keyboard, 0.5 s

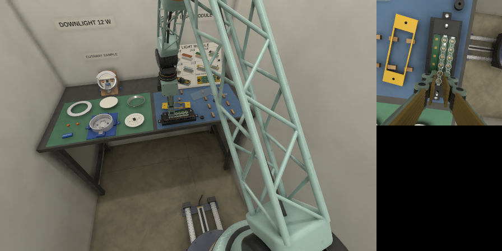R -102 687 730, -1 100 0, 20 0 -98, 14. Camera 755, 0 74 67, 100 0 0

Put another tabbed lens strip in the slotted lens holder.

> z15
